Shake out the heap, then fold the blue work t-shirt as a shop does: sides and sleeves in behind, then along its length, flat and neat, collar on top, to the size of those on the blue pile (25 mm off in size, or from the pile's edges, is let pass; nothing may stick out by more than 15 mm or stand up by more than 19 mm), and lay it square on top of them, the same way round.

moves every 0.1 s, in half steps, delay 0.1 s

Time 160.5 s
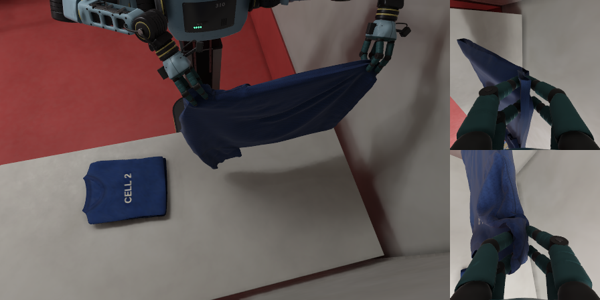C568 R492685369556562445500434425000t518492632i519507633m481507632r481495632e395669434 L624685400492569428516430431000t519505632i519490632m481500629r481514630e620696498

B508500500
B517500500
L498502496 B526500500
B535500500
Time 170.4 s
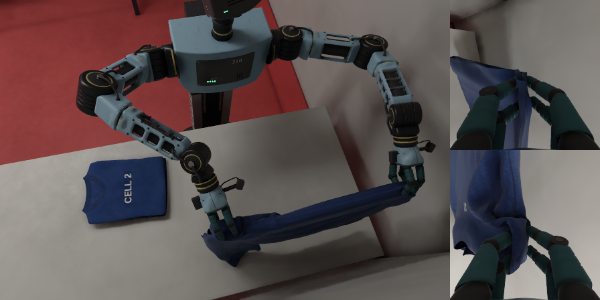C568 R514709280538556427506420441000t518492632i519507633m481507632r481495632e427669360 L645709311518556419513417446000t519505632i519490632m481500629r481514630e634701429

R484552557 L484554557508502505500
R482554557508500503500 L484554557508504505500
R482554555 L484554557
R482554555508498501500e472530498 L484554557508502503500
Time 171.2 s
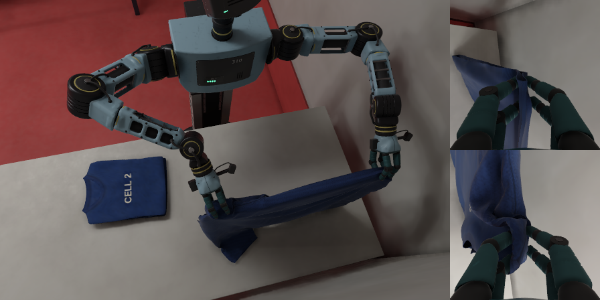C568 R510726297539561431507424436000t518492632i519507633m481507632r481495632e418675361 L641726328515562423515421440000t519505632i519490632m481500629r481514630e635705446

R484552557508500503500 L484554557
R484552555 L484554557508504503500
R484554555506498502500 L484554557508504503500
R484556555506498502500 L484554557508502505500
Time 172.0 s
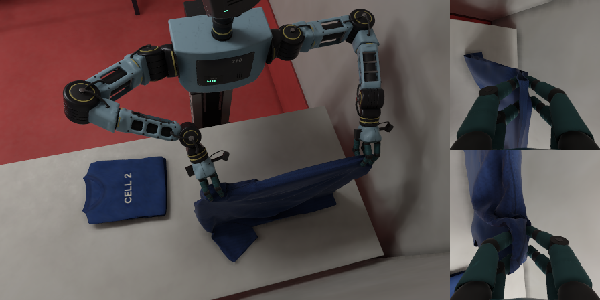C568 R506744314538566435509428431000t518492632i519507633m481507632r481495632e413684360 L637744345511567427516426435000t519505632i519490632m481500629r481514630e632706462

R485550553506498502500 L484552555508502503500
R487536539 L487536541
R492520524
R495508512502500500500 L495508512
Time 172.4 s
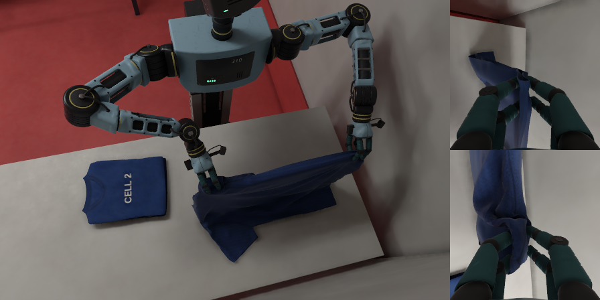C568 R504752322538568438510430429000t518492632i519507633m481507632r481495632e411688360 L635752353509570429516428432000t519505632i519490632m481500629r481514630e629706469

hold
hold
hold
hold
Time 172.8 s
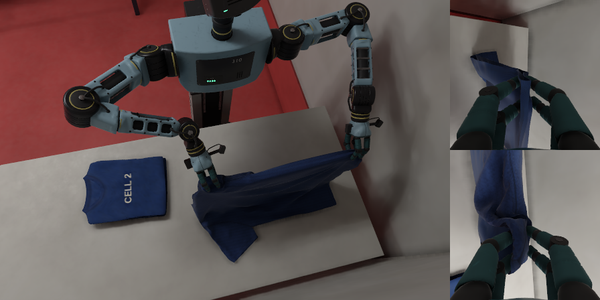C568 R504753323538569438510431429000t518492632i519507633m481507632r481495632e411689360 L635753354509570429516429431000t519505632i519490632m481500629r481514630e629706469

hold
hold
hold
hold
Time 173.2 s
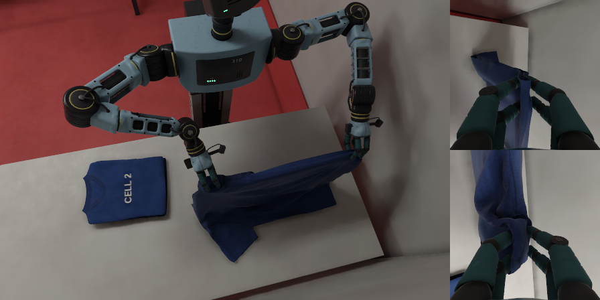C568 R504753323538569438510431429000t518492632i519507633m481507632r481495632e411689360 L635753354509570429516429431000t519505632i519490632m481500629r481514630e629706469

hold
hold
hold
hold
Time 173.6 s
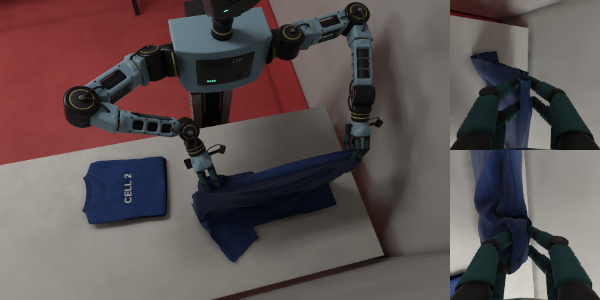C568 R504753323538569438510431429000t518492632i519507633m481507632r481495632e411689360 L635753354509570429516429431000t519505632i519490632m481500629r481514630e629706469

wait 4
R498500500 L500498500
R498500498
R498500496 L500498496 B498500500
R498498494 L500498494 B497500500
R498498494 L501498492 B495500500
R501498490 L501498490 B494500500
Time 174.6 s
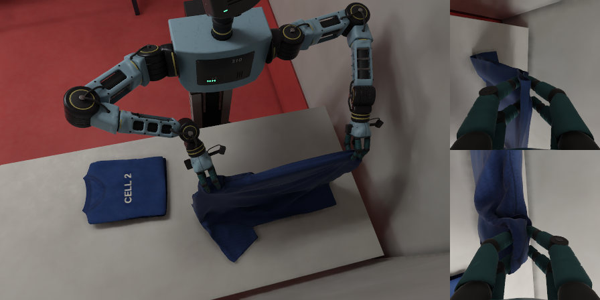C568 R504753323538569438510431428000t518492632i519507633m481507632r481495632e411689360 L635753354509570429516429431000t519505632i519490632m481500629r481514630e629706469

R501498486 L503498486 B493500500
R501498482 L503498484 B493500500
R501500478 L503498480 B491500500
R504500476 L504498476 B490500500
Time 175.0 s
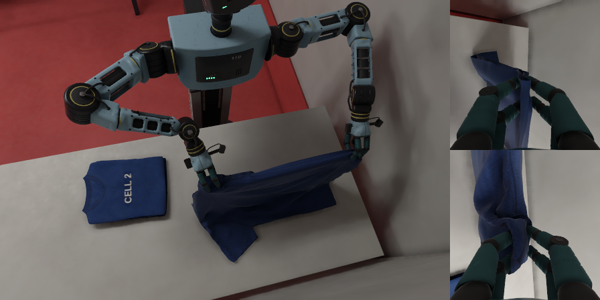C568 R504753323538569438510431429000t518492632i519507633m481507632r481495632e411688363 L635753354509570429516429431000t519505632i519490632m481500629r481514630e629706470

R504498476e514494493 L504498476 B490500500
R504498474e514494493 L506498474 B489500500
R504498470e514492493 L506498470 B487500500
R504498468 L506498468 B487500500
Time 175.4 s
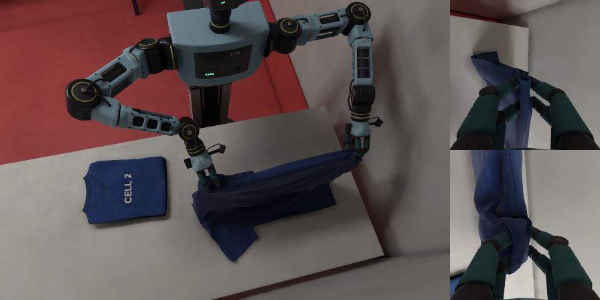C568 R504753323538569438510431428000t518492632i519507633m481507632r481495632e412688366 L635753355509570430516429431000t519505632i519490632m481500629r481514630e630706470

R504498468 L506496466 B486500500
R506498464 L506496464 B486500500
R506498462 L506498462 B485500500
R507498460 L508498462 B484500500
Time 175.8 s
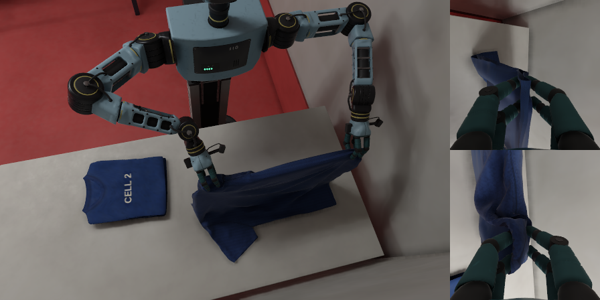C568 R503753324538569438510431428000t518492632i519507633m481507632r481495632e412687371 L635753355509570430516429431000t519505632i519490632m481500629r481514630e630706470

R507498458 L509498460 B484500500
R507498460 L509496460 B484500500
R507498458e523494489 L509496458 B483500500
R507500456e523492489 L509498456 B483500499
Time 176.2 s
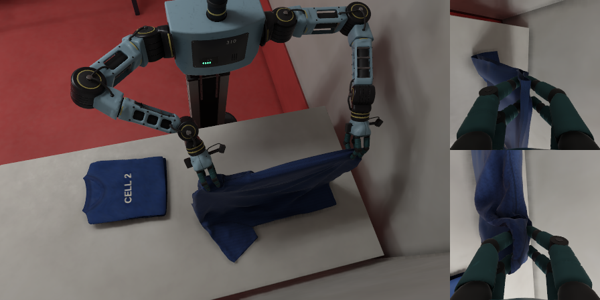C568 R503753324538569438510431428000t518492632i519507633m481507632r481495632e413687376 L635753355509570430516429431000t519505632i519490632m481500629r481514630e630706470

R507498456 L509496456 B483500499
R507498456 L509496456 B483500500
R509498456 L509498456 B483500500
R509498456 L509498456 B483500500
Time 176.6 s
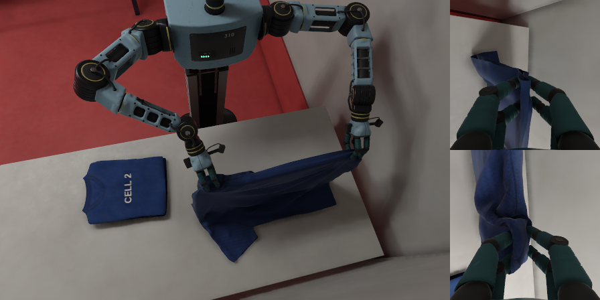C568 R503753324537569438510431428000t518492632i519507633m481507632r481495632e415687381 L635753355509570430516429431000t519505632i519490632m481500629r481514630e629707470

R509498456 L509498456 B483500500
R507498456 L509496456 B483500500
R507498456 L507496456 B483500500
R507498458e529502488 L507496458 B484500500
